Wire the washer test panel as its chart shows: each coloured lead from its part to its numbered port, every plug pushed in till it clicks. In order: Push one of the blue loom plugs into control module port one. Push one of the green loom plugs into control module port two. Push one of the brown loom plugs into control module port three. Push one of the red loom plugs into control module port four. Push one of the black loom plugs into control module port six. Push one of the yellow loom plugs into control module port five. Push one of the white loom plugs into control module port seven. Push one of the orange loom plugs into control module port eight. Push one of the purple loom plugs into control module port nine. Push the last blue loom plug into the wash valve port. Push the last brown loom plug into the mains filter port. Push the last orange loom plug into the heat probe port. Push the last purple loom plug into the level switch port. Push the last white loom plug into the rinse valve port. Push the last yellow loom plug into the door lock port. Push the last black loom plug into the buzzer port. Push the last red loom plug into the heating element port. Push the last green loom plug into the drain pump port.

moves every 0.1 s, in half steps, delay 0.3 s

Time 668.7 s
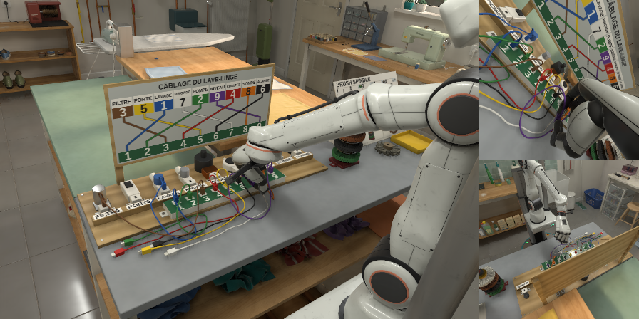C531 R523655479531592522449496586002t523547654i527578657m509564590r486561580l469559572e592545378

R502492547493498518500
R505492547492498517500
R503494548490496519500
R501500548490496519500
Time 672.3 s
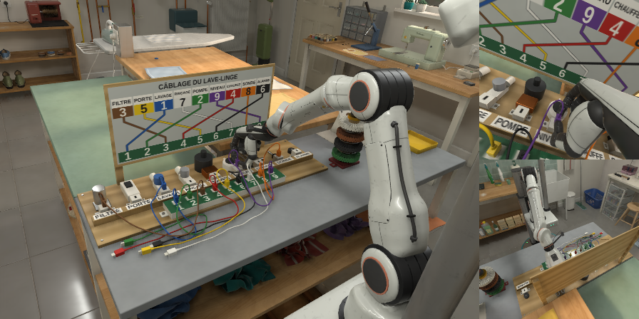C531 R508669529476597494454494589003t522547655i527577658m509564588r486562579l468560571e575558422

Rt505522491i504481489r500500501
R500514497t505524490i505479487
Rt505526488i504477485
Rt505527487i505476484
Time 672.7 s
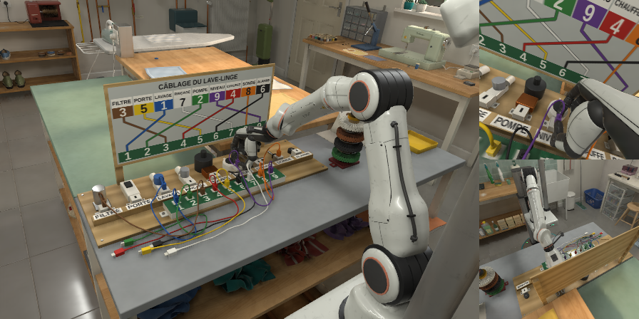C531 R509670529475597494454494589003t522546654i526577657m509565588r486562579l468559572e575558423

hold
hold
R500508497499498501500
R500506497499496501500
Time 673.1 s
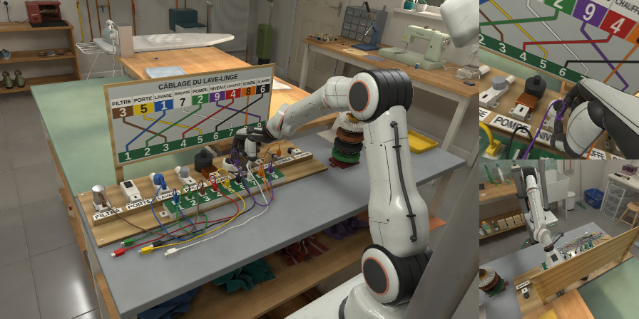C531 R509671529475597494454494589003t522546654i526577657m509565589r486562579l468559572e575558423

R500510497499496501500
R500516497
R500522497
R499526496
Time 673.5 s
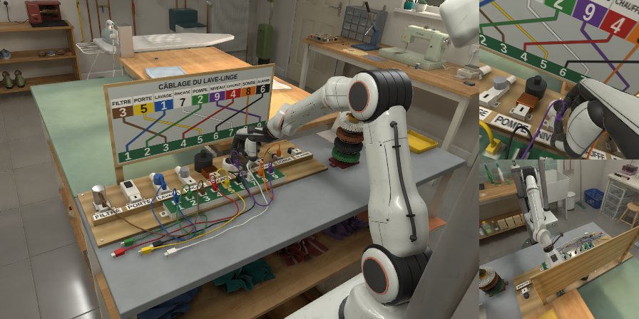C531 R508671529475596493453494588003t522546654i526577657m509565589r486562579l468559572e575558423

R499528496
R499526496
hold
R499526496
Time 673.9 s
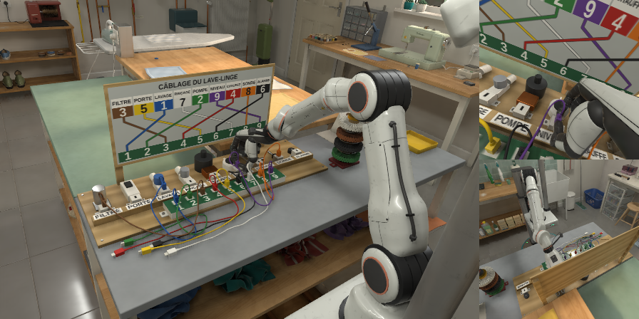C531 R509672529474596493453494588003t522546654i526577657m509565589r486562579l468559572e575559424

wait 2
R500510497t502514495i502487493
R499498499t500500501i500499500
R499494499t500499500i500501500
R500492497t500498500i500502500
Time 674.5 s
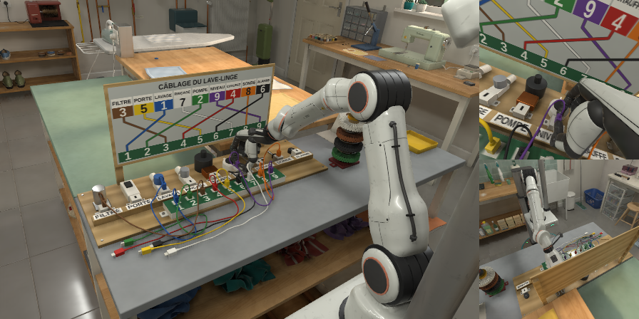C531 R509672529474596493453494588003t522546654i526577657m509565589r486562579l468559572e575559424

R501490499t501498499i500502499
R501486499t501497499i500502499
R501480499t501493500i499511500m500498506r500497504l501498504
R501470499t501496501m500499508r500498504
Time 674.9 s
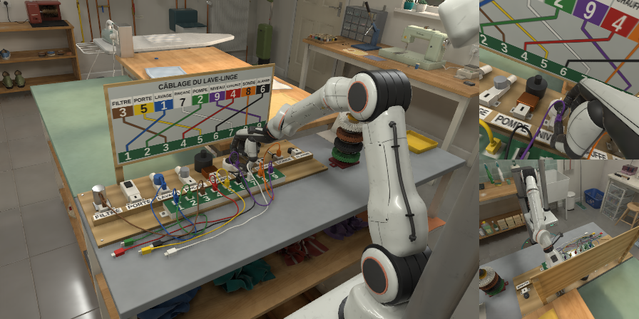C531 R508671529474596492453494588007t522544654i526579657m509565589r486562579l468559572e575559424

R500434497500502500500t502499501i499507500m500499508r500497509l501497508
R501404493499504499500t501503501m499500508r500499506l500499505
R502422475499512499500t501504500m499499507l501499503
R504468456499522499500m500500503r500500503l501500502
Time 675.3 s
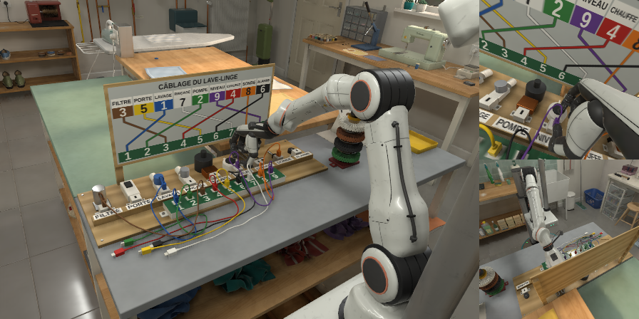C531 R508666529474596493453494588017t523538654i525590657m509563596r486559584l469557576e575557422

R499490446499528499500m500500503r500500503l501500502
R498492448497528497500r500500503l501500503
R499496455497524497500r500500503
R501500459500520497500m500500502r500499502l500500502
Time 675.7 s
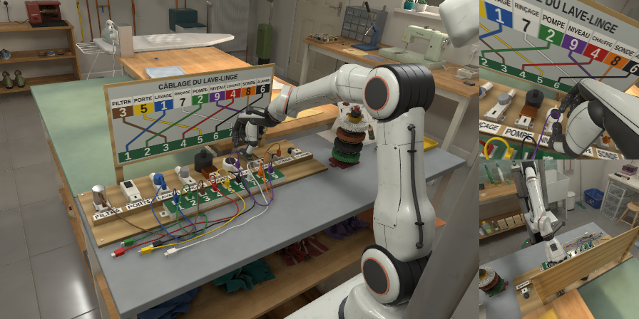C531 R508653524474596495461494592013t524542655i525591657m509562603r486558589l469556581e578552411

R501502459500520497500
R499502460499522499500m500500501
R501502459497522497500
R499502458497522497500
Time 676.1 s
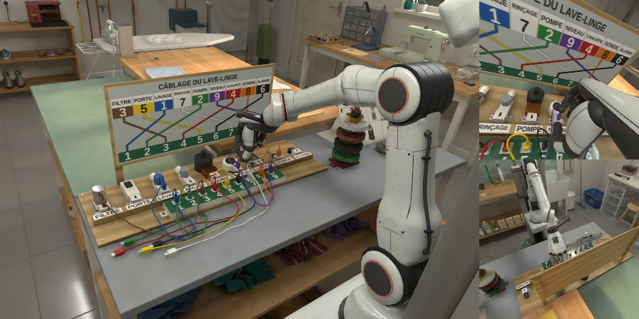C531 R508652513473596500481495598012t524543655i525591657m509562605r486557593l470556584e580548400

R499502452499524499500
R499502446499528499500
R499502446499530499500
R498504445497530497500
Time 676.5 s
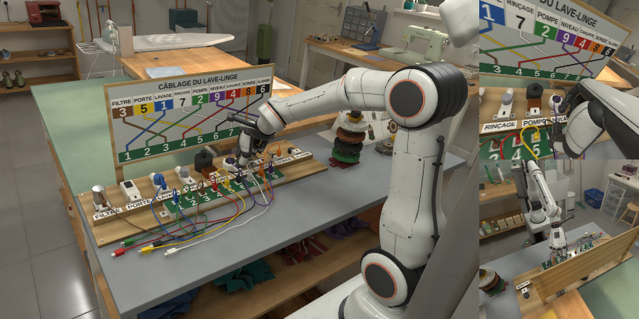C531 R507652505474596503498497600012t524543655i525591657m509562605r486557594l469556584e582547394

R495506425496542496500
R489506405496556496500
R478508408493560496500
R469512420487562493500
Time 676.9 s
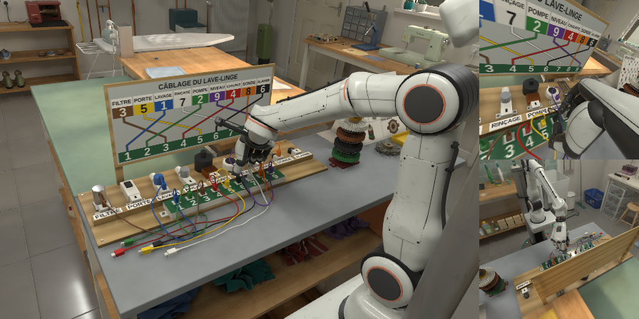C531 R507653492476597508523498597012t524543655i525591657m509562605r486557594l469556584e584546387

R461516431483562492500
R457516438481560490500
R455516440481562490500
R455516440482562493500
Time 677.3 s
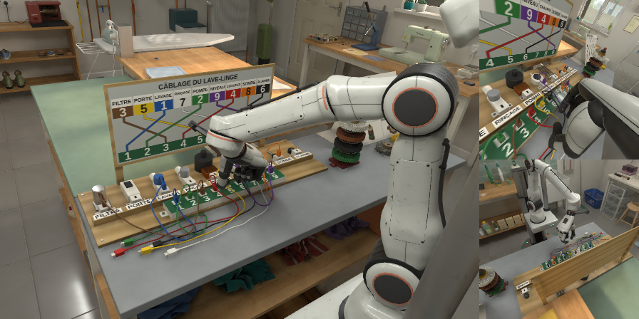C531 R502654474484598514564500576012t524543655i525591657m509562605r486557594l469556584e577546388

R455518440482562496500
R455516440482562499500
R455516440482562502500
R458514443482560504500
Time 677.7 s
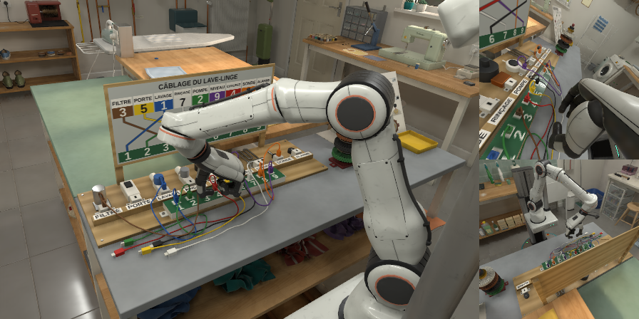C531 R493657461494599508592502538012t524543655i525591657m509562605r486557594l469556584e557553395

R458514443480562506500
R460514441482562507500
R460516444480560509500
R461520445479560513500
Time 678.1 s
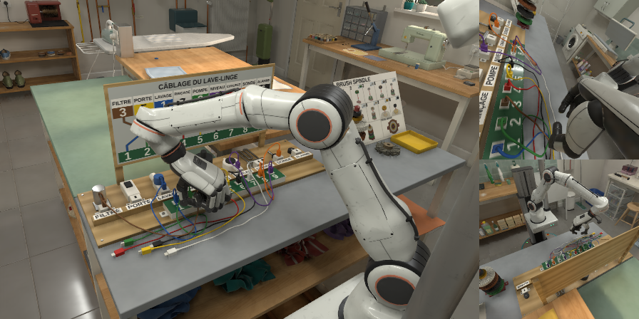C531 R483660448495600500599505491012t524543655i525591657m509562605r486557594l469556584e543563402

R464528448476558519500
R467534448472554526500
R467538451471552530500
R470538454472550531500
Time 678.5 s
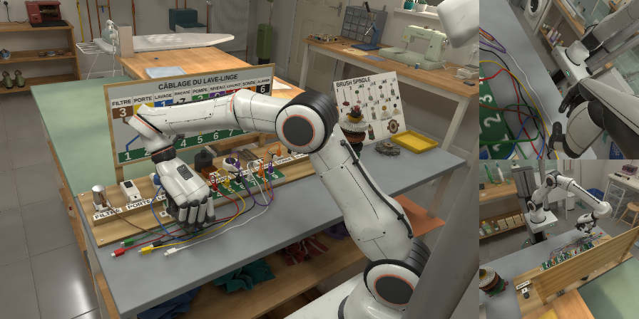C531 R473665436487599492584506447012t524543655i525591657m509562605r486557594l469556584e538568407

R483524472481532523500
R496506490
hold
R501498499499500504500
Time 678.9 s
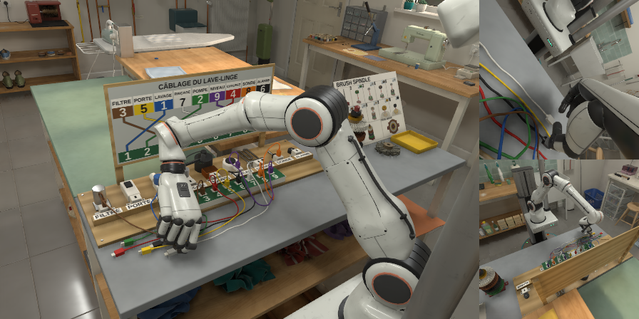C531 R465673425465592483557507418012t524543655i525591657m509562605r486557594l469556584e543566409

hold
hold
hold
hold
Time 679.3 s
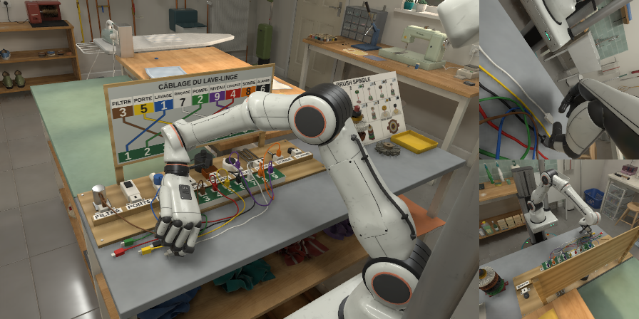C531 R464673425462591482555507417012t524543655i525591657m509562605r486557594l469556584e544565410

hold
R506498500
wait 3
R501514499
R501530499500502500500
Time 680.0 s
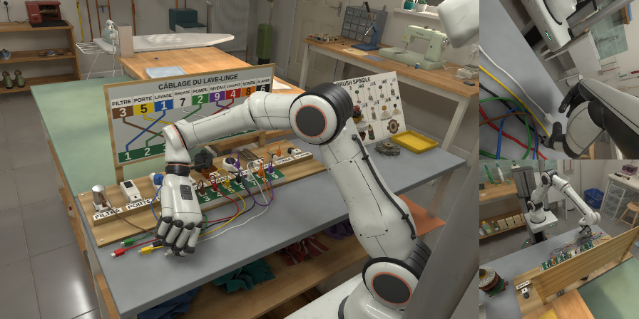C531 R465673425461590482555507417012t524543655i525591657m509562605r486557594l469556584e545564410

R501532499
R501522501t500503500i500497500
R503514500t500505500i500495500
R503506500i500495500
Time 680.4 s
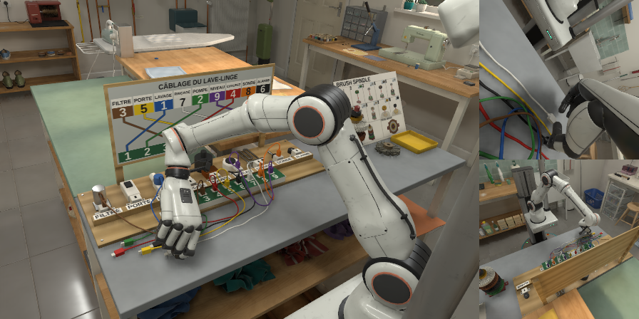C531 R465677425461591482555507416012t524543655i525591657m509562605r486557594l469556584e543566410

Rt500503500i501495500
Rt500502500i501495500
Rt500502500i500495500
Rt500503500i500495500
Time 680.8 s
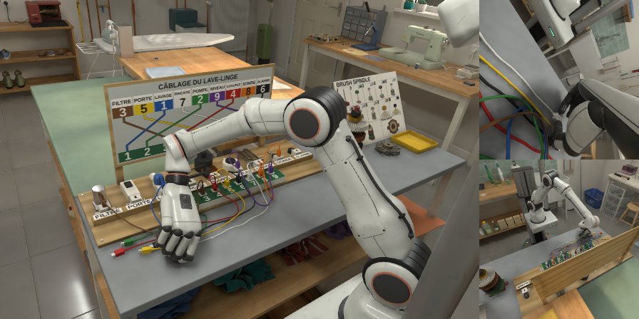C531 R464680425461591482554507416006t524547655i525587657m509562605r486557594l469556584e542567411

Rt500500499i500499499
Rt501504498i501496498m500500497r500500498l501500498
Rt501507497i501493497m500499495r500500496l501501496
Rt501505498i501495498r500500496
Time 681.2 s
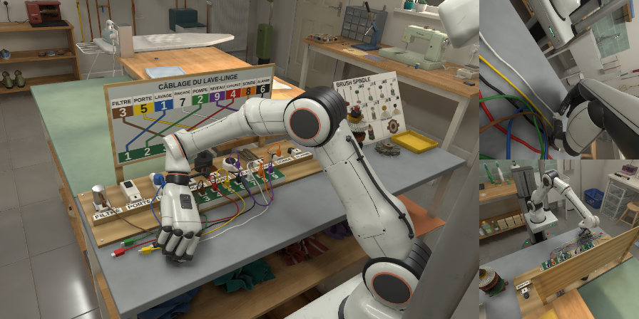C531 R465680425461591482554507416002t524548655i525582657m509562605r486557594l469556584e542567411

Rt501505498i501495498m500500495r500500496l501501496
Rt501506498i501494498m500500495r500500496l501501497
R504496499m500500496r500501496l501501497
R507484498500490500500m500500496r500501496l500501497
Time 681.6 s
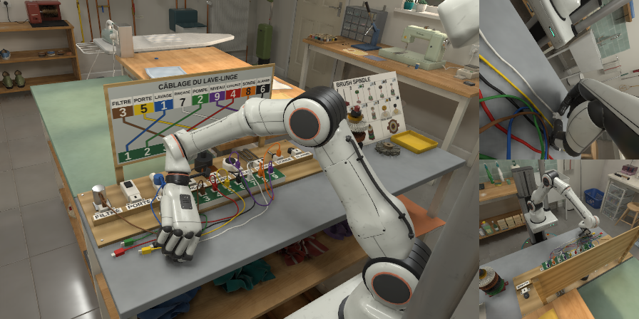C531 R464681425461591482554507416001t524549654i526581656m509561601r486557590l470557581e542567411

R511474497500478500500m500500496r500501496l500500497
R517478491499460499500i501495498m500500496r499501496l500501497
R522488488499444499500m500501496r499501497l500501497
R524494487499438496500t500507497i501493497r499501497
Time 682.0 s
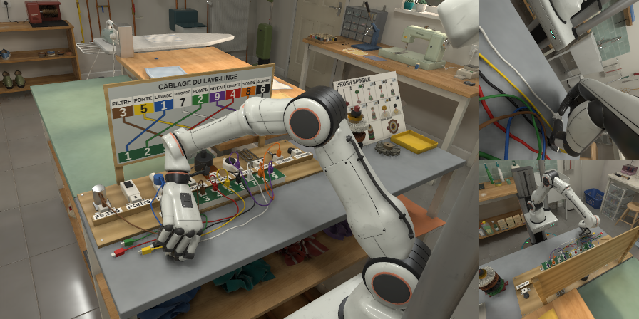C531 R465679425462590480559507419001t525549654i526581657m509562595r486558585l470558576e542567411

R524494487500438494500m500502498r500502498l500501498
R522496486500438494500
R522496486500440494500t501507497r500502499
R524494487501440496500
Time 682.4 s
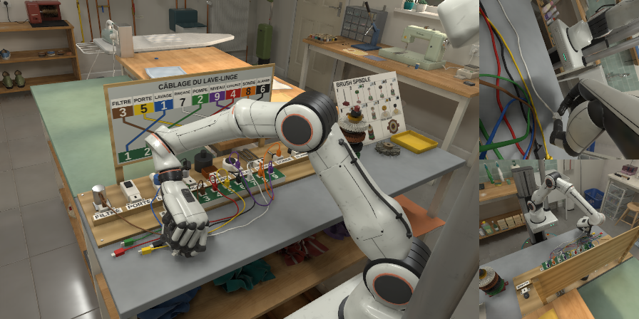C531 R471676422474590466586506450001t524549654i526581657m509563590r486559580l469559573e538569410

R524496487501438496500
R525494486501436496500
R525496486501438496500
R524494487503438494500
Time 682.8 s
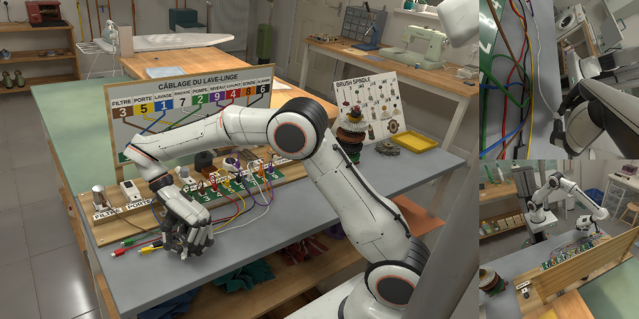C531 R477675419494591458600504494002t524549654i526581657m509564589r486561579l469560572e534571405

R525494488503436494500
R524498493503436497500
R525500497503438497500
R525500500506440497500
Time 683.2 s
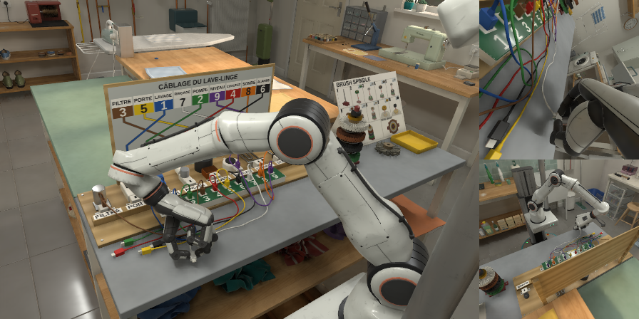C531 R483675416516591461591502541002t524549654i526581657m509564589r486561579l469560572e533569397

R525500502506438497500
R524500504504438499500
R524502507504438499500
R524502507504438499500
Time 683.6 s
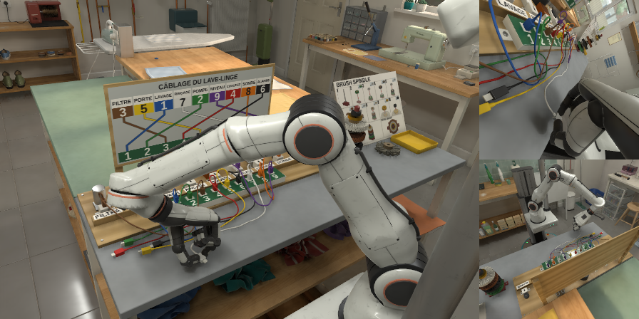C531 R489675417533591474563499578002t524549654i526581657m509564589r486561579l469560572e538563389

R526502505504438499500
R527502507504438501500
R526502508504436504500
R526502508503436503500
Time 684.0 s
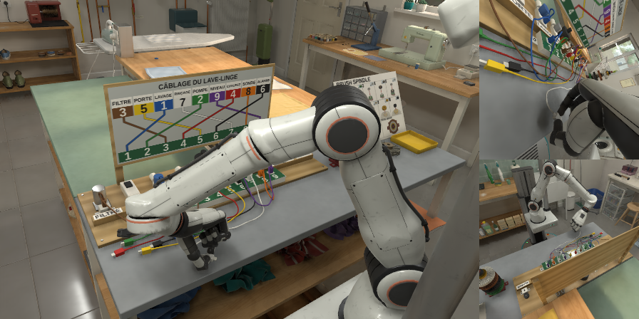C531 R494676419542590491526497597002t524549654i526581657m509564589r486561579l469560572e547557383

R527502507504438501500
R526502508506440503500
R523504508503444503500
R517512505501458501500
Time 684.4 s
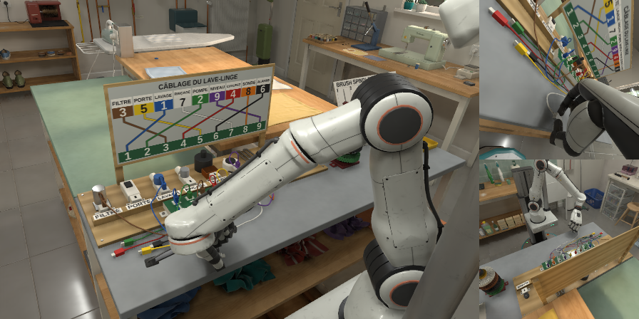C531 R499677422540590513478496597002t524549654i526581657m509564589r486561579l469560572e563550380

R510520501503478500500
R503518497511492489500
R497512497522500474500t501506498i501494497
R496512496529504464500t501505498i501495497
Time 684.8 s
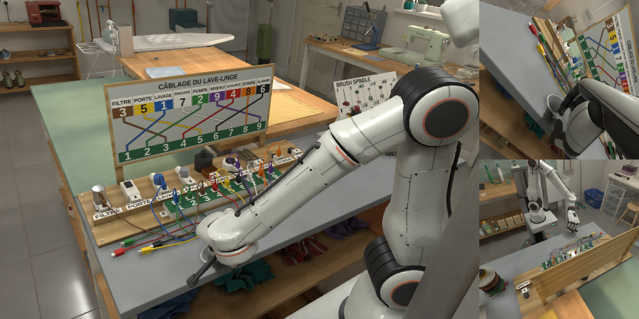C531 R503678424532590530442494581002t524549654i526581657m509564589r486561579l469560572e578546379

R496512496532506459500i501494497
R496514496532506459500t502506498i501493497
R499514496532504456500
R500516497531504457500
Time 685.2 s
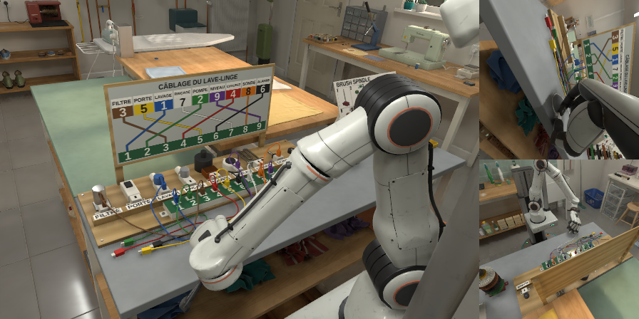C531 R503680424544579543438492578002t523550654i526582657m509564589r486561579l469560572e564549377

R500516497532504459500
R501518499532504459500
R503518500531504460500
R504516501517504474500
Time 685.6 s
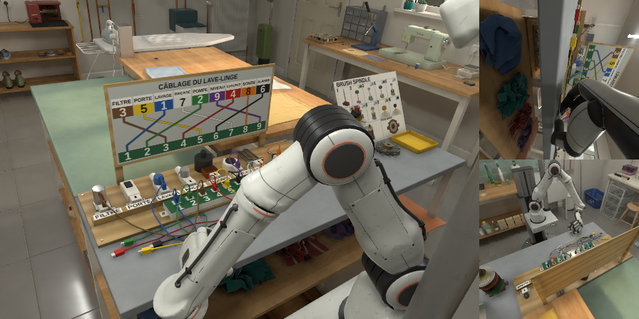C531 R503680424568545558439492579002t522550654i526582656m509564589r486561579l469560572e541561371

R507512501506502489500
hold
hold
R507482504490500510500t504512495i502487494m500500502r500500501l501499502
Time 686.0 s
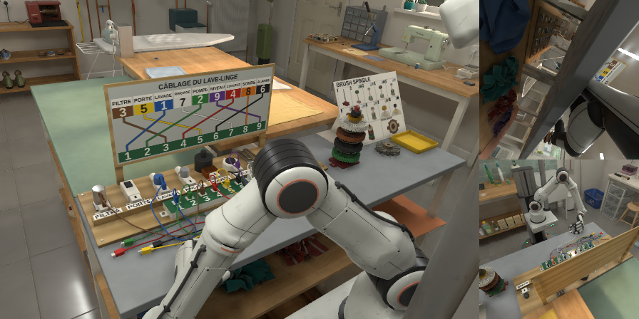C531 R502679423576519562439492579002t521550654i526582656m509564589r486561579l469560572e526574367

R507452504479498524500t505520491i504480489r500500502
R497430509472498534500t505524488i505477486m500500501r500500501
R483426514469498537500t505525488m500500499r499500499l500500499
R466422523471500539500i504476486r499501498
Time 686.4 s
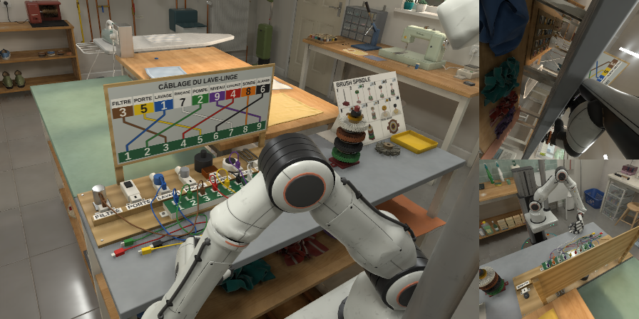C531 R502678424576522562438493578001t522550654i526582656m509564590r486561580l469560572e528572367

R449414529471500539500
R440408533471500539500t505524487i505476485m500500499
R441412535471500539500
R440420539471500539500
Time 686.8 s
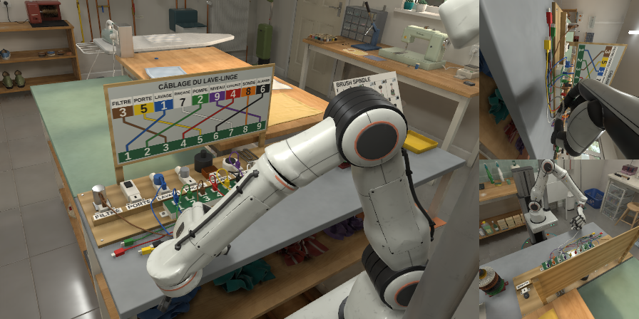C531 R496662427562558553439493579001t522550654i526581657m509564590r485561580l469559572e552554375

R437436545472500540500
R431466556472500540500
R426496570472500543500
R425516577472500543500
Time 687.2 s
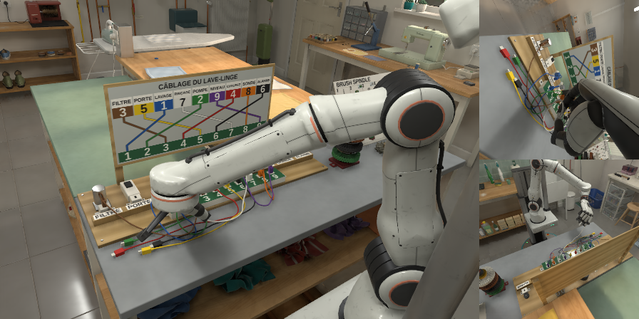C531 R481646434542583536442494581001t522550654i526581657m509564589r485561580l469559572e570547380

R423522579474498544500
R425522577474498544500
R426522576474500544500
R429526576477500541500
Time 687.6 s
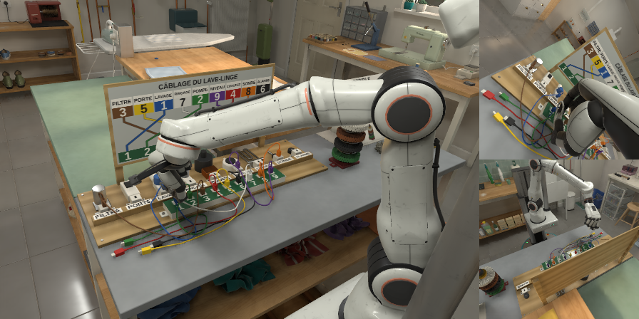C531 R463646448515598516444495583001t522550654i526581657m509564589r485561580l469559572e570548385

R439530569481500534500
R450540560486502526500
R465550550
R481540531
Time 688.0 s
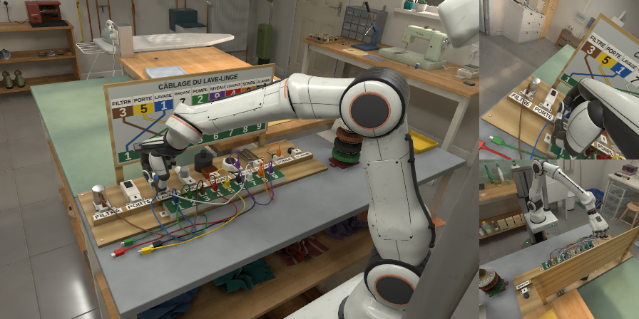C531 R445651464487599496445496583001t522550654i526581657m509564589r485561580l469559572e562551394

R494520511501500504500
hold
R504502499t505523488i505477486
Rt504519491i503481489m500501498r500501498l500501499
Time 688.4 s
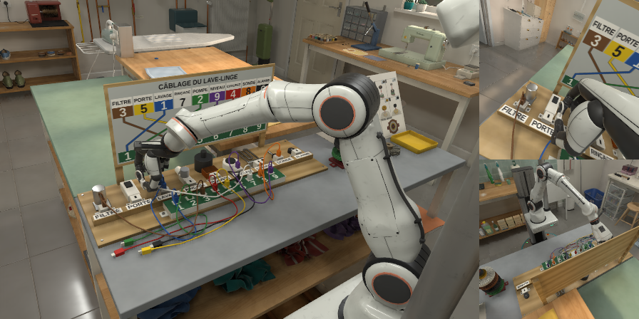C531 R437659473479597492445495584001t522550654i526581657m509564589r485561580l469559572e553557402

Rt504515493i503485492m500501497r500501497l500501498
Rt503512495i498487493m500501498r500501498
Rt503515493i494487493m500500501l501500500
Rt503512495i500488494r500500501
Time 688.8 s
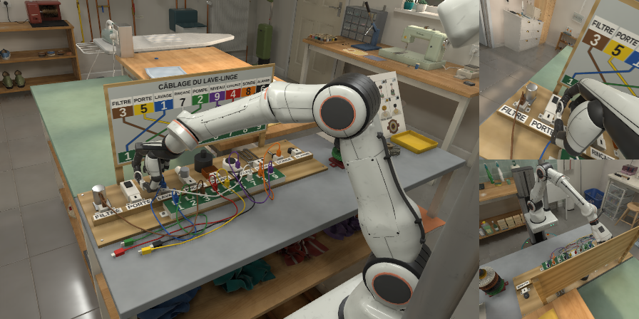C531 R437660473478597492445494584000t523550655i535580657m509564588r485562579l468560572e553557402

hold
R507482498508492491500t503513494l501499501
R513460498524478476500
R514448497532464470500t503514494i503486493
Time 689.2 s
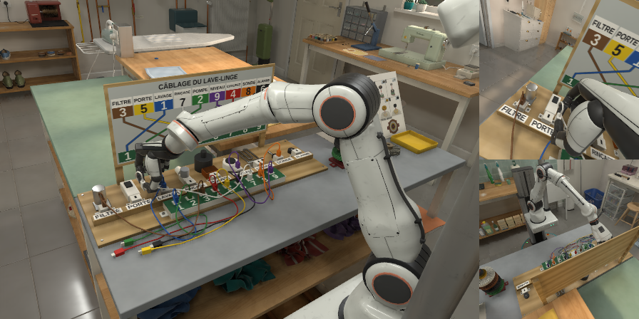C531 R437660473478597492445494584002t523550655i526581657m509565588r486562578l468560571e553557402

R510456493535458473500t503517492i503484491m500500501
R508464491536456477500t504519491i504482489
R507464490538454478500t504522489i504480487
R506464491536454480500t505524488i503477486
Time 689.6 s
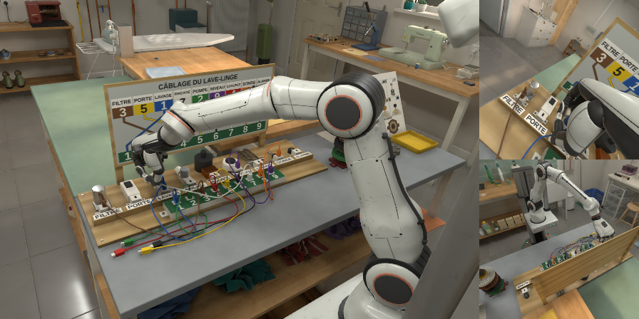C531 R440653473494600507429491570002t523550655i526581657m509565588r486562579l469559572e555555400

R507464493535456478500t505526486i500476484
R510468493534458480500
R508468491534456480500
R507466490534456480500
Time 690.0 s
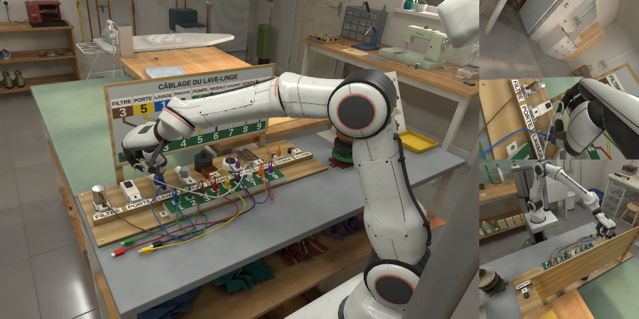C531 R441645473503593535408489538001t522550655i527581658m509565589r486562579l469559572e558553396

R507466490535456478500
R508468491534456480500
R510468493534456480500
R510468493534456480500
